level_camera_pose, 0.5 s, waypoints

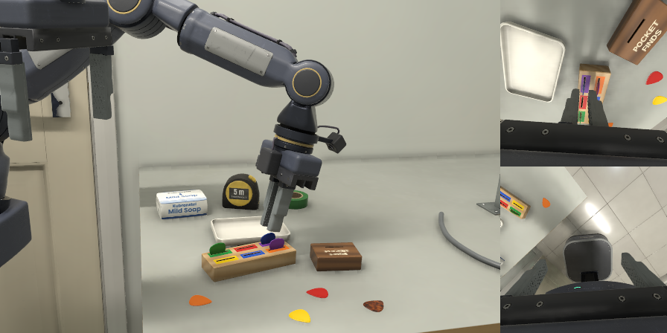R -195 112 527, 0 100 0, -39 0 -92, 110. L 42 317 736, -23 97 -12, 45 0 -89, 12. Camera 378, 1 29 96, 100 -2 0
R451528382500600500461500408110 L511579434477597488545500411012

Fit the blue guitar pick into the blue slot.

L509583433490599495545500411012
